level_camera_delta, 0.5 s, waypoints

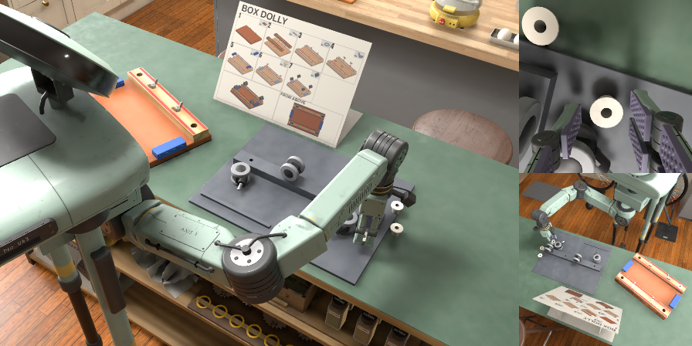R 266 960 810, 0 100 0, -25 0 -97, 42. Base. Camera 1894, 2 69 72, 100 -2 0

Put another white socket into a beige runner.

R499507500500501500472 B500500500
